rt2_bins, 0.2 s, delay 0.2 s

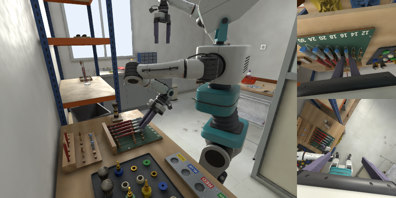R 440 -28 1338, 0 0 -100, 0 -100 0, 128. L 373 289 865, 28 64 -71, -92 38 -2, 20. Base. Camera -148 869 1316, 59 -73 -34, -78 -62 -2

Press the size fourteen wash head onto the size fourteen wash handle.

0 128 128 128 128 128 128 0 142 149 138 117 114 152 215 128 128 128
